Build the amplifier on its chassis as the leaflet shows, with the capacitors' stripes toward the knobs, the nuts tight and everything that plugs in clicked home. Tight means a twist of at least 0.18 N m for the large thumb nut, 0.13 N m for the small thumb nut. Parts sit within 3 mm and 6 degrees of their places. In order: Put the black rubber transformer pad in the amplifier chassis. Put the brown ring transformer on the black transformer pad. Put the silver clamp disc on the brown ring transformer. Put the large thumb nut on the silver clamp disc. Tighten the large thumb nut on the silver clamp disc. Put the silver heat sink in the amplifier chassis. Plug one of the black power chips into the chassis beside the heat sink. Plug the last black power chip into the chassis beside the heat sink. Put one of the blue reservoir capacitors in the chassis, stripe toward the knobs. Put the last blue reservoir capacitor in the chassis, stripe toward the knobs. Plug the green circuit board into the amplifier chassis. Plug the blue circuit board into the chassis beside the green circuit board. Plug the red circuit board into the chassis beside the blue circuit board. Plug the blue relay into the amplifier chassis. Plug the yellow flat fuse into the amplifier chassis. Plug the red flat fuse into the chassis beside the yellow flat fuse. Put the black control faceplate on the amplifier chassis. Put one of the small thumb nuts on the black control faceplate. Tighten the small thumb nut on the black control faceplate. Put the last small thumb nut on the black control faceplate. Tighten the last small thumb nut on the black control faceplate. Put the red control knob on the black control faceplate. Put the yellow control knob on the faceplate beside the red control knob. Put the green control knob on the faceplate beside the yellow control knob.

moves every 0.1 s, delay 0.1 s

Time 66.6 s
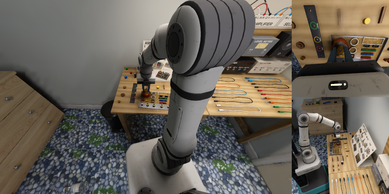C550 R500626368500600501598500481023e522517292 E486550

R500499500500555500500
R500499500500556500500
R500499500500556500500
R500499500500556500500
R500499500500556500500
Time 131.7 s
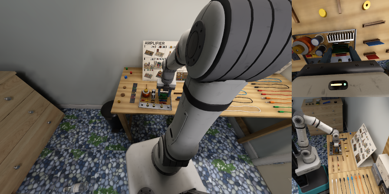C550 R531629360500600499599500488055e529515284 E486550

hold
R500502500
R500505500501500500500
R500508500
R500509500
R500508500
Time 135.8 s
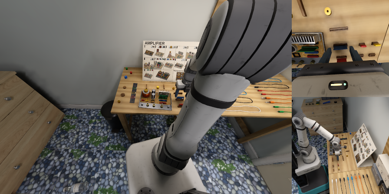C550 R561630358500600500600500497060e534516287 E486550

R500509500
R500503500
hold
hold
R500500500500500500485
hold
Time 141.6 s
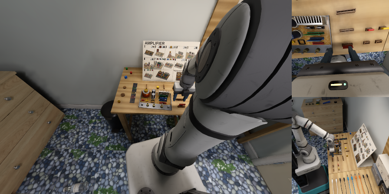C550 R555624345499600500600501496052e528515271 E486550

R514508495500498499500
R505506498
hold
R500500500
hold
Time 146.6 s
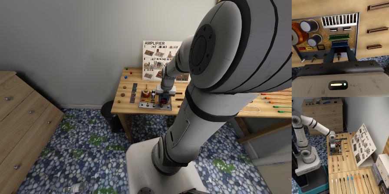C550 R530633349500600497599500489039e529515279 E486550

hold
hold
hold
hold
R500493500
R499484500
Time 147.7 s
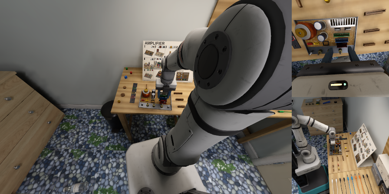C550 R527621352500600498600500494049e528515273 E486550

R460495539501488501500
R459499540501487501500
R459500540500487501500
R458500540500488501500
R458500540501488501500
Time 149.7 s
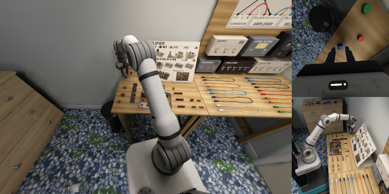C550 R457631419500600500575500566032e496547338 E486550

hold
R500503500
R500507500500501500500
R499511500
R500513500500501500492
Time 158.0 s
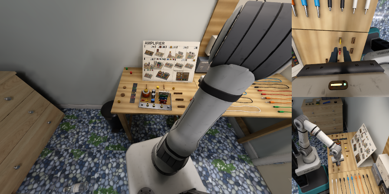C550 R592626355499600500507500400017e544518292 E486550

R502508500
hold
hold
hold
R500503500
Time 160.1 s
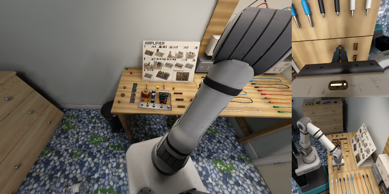C550 R595633355500600500498500400004e547519296 E486550

R484466500500501500500
R469469499
R456476499500502500500
R447485499
R444491499500501501500
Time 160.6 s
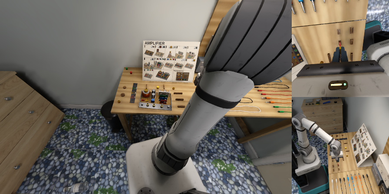C550 R580620355501600500496500400004e538516287 E486550

R443496499500501501500
R442498499500502501500
R442499499500502501500
R443500499500502501500
R443501500
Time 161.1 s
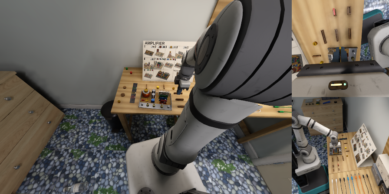C550 R550618355501600500493500400004e529515275 E486550

R442501499500501501500
R442502499499502501500
R443505500
R444510500500502501500
R447515500
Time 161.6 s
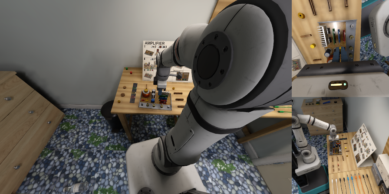C550 R520619355501600500491500400004e528515273 E486550

R456522500500501501500
R469527500500501501500
R483524500
R494517500500501501500
R499509500
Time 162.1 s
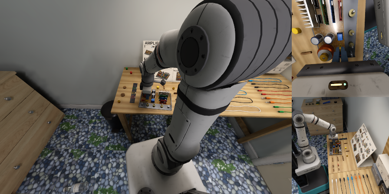C550 R503630354500600500489500401004e525515282 E486550

hold
hold
hold
R500502500
R500505500
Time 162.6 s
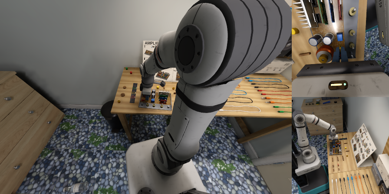C550 R503632354500600500488500401004e525515284 E486550

R500509500
R500510500501500500500
R500509500
R500508500
hold
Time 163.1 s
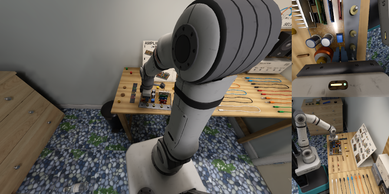C550 R502635354500600501488501401004e524516286 E486550

hold
R500502500
R500501500499500500514
R500500500500500500506
hold
R500500500500500500500
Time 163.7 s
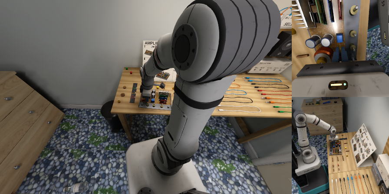C550 R502635354500600501488501401010e524516286 E486550

hold
hold
R500493500
R501484500
R505476500
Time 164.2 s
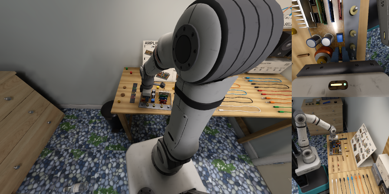C550 R503633354500600500488500401010e524516285 E486550

R511472501500499500507
R527475501
R542482501500498500500
R552490500
R555496500500498499500
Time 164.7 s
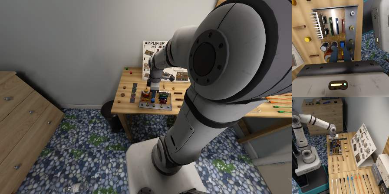C550 R516622355499600501491501400017e528515276 E486550

R557499501500498499500
R557500501500498499500
R557500501500498499500
R557500501500498499500
R557501501499498499500
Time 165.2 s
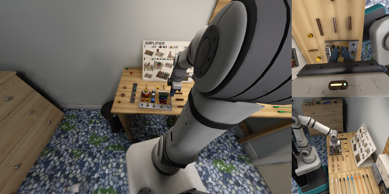C550 R546621355499600501494501400017e529515275 E486550

R558502502499498499500
R557504502500498499500
R555508501500498499500
R547515501500498499500
R536520501500498499500
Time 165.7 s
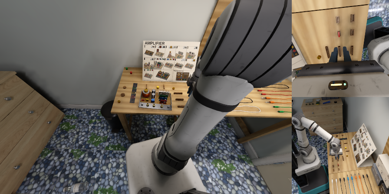C550 R575623356499600500497500400017e535516284 E486550

R521519501
R508515500
R501509500
hold
hold
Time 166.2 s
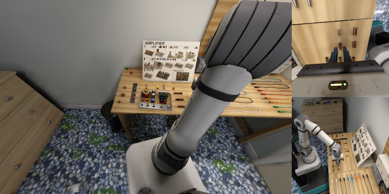C550 R582630356500600500499500400017e541517291 E486550

hold
R500503500
R501507500500501500500
R501511500
R500512499500501500493
R500510500
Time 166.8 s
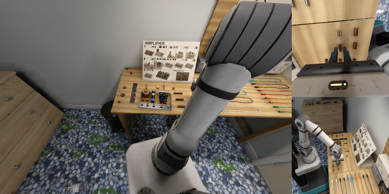C550 R582634356500600500498500400017e542518293 E486550

R500506500
R500503500
hold
hold
R500500500500500500490
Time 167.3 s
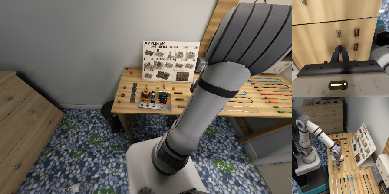C550 R582636356500600500498500400010e543518295 E486550

hold
hold
hold
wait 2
R500493500
R499485500
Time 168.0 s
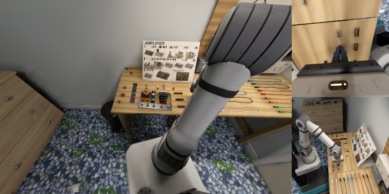C550 R582636356500600500498500400004e543518295 E486550

R495477500
R488473500
R473475500500501500500
R459482499
R450489499500501500500
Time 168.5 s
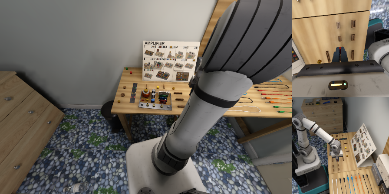C550 R572624356501600501497501400004e535516285 E486550

R447495499499502501500
R446498500500502501500
R446500500500502501500
R446500499
R446500500500501501500
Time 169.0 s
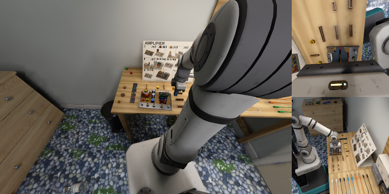C550 R546622355501600500494500400004e530515278 E486550

R446500500500502501500
R445501499
R446501499500501501500
R446502500500502501500
R446504501
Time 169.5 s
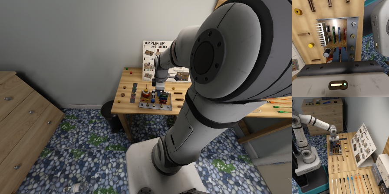C550 R518622355501600500491500400004e528515276 E486550

R448509500500501501500
R457515500500501501500
R468519500
R482518501500501501500
R493514500500501500500
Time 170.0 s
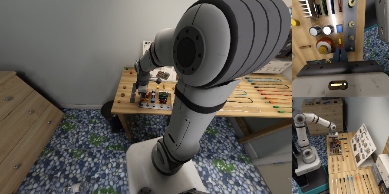C550 R495630355500600500489500401004e523516285 E486550

R499508500
hold
hold
hold
R501502500
R501505500
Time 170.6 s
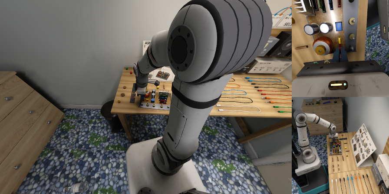C550 R495632355501600500488500401004e522516286 E486550

R500509500
R500510500
R500509500
R500508500
R500505500500500500500
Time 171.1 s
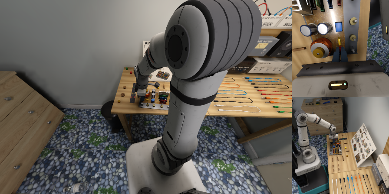C550 R495635355500600500488500401004e522516289 E486550

hold
hold
R500503500
R500501500500500500514
R500501500500500500506
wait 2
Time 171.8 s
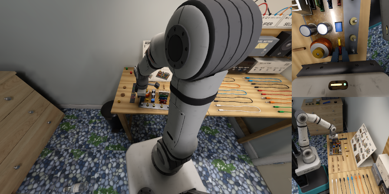C550 R495635355500600500488501401013e522516288 E486550

R500499500
hold
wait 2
R500492500
R500484501500498500500
R499479502500490500500
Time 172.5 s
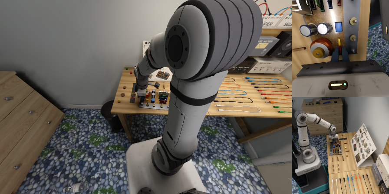C550 R495634355500600500488501401010e522516287 E486550

R497479504500481500536
R492481510500473500500
R488484516500469500500
R485490521499467500500
R484494522499467500500
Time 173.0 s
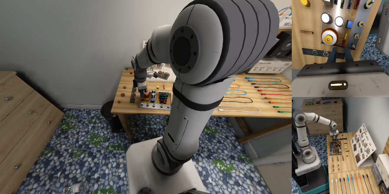C550 R492624359500600501525501403029e523516286 E486550

R483498523500467500500
R483501523500467501500
R484504523500467501500
R484507522500466500500
R485512520501466500500
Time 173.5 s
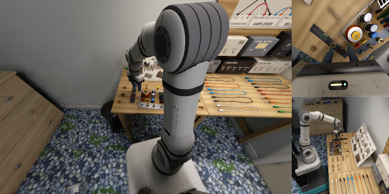C550 R483623371500600500576500435046e517519297 E486550

R487516518500467500500
R491519513500471501500
R495519508500475501500
R498514503500482500500
R499509501501489500500
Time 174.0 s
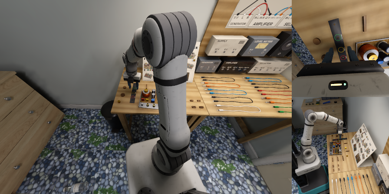C550 R477632379500600500599500485046e511523308 E486550

R500504500501495500500
hold
hold
hold
R500503499
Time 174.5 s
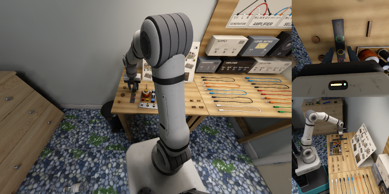C550 R477634380500600501600500495046e511523309 E486550

R500506499
R499510500
R499511500500500500492
R500509500
R500505500
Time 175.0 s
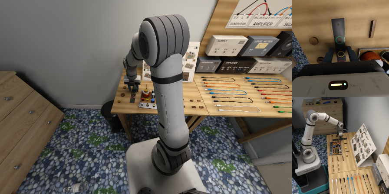C550 R477638379500600500600500495046e510524310 E486550

hold
R500501500
R501500500500500500485
hold
R500500500
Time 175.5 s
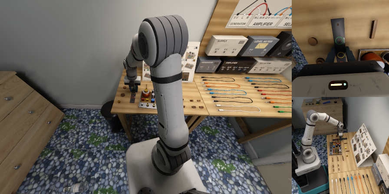C550 R477639380500600501600500495033e509525311 E486550

hold
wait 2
R500492500
R501483499500502500500
R504472496500512500500
R509465492500523500500
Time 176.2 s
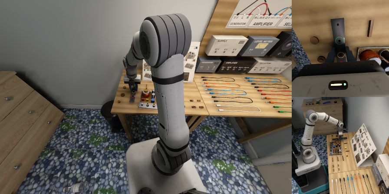C550 R477635379500600501600500492033e510524310 E486550

R517465484500530500500
R525470477500532500500
R531478472499533500500
R533484470499533500500
R534490469499533499500
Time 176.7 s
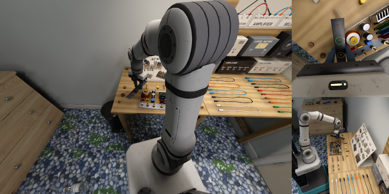C550 R491619367499600500576501436033e521517290 E486550

R535494468500532499500
R536497468500532499500
R536499468500533500500
R535503469499533500500
R533507470499532499500
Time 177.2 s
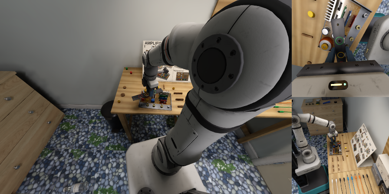C550 R508617352499600501532501405033e528515274 E486550

R527514475500529499500
R520520482500524499500
R511519491500516499500
R504514497500509499500
R501507499500504500500
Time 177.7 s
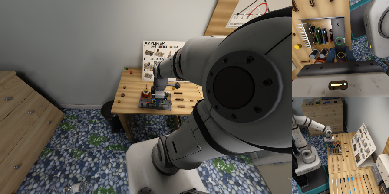C550 R519626342501600500489500401033e529515265 E486550

R500502500
hold
hold
R500502500
R500504500
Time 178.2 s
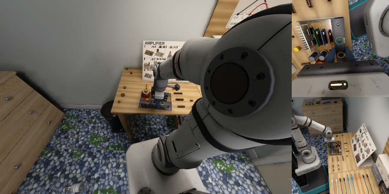C550 R519627342500600500488500401033e529515266 E486550

R500507501
R500510501
R500510500
R500509500
R500506500
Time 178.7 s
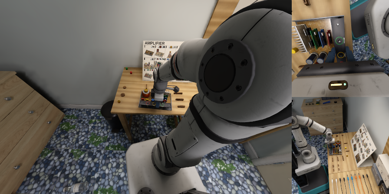C550 R519631342500600500488500401033e529515269 E486550

R500504500
hold
hold
R500500500500500500514
R500500500500500500510
hold
